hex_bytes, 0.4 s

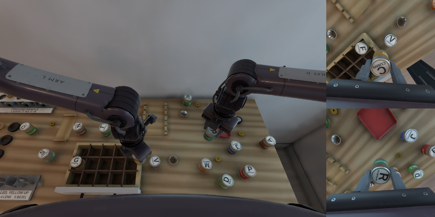R 197 559 282, 0 100 0, 75 0 -66, 45. L -92 562 187, 0 100 0, 70 0 -71, 44. Base. Head 0 55. Camera 747, 0 82 57, 100 0 0

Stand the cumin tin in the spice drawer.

3C35C88087F880F843AB06824F5803800800800AF9800800800800800
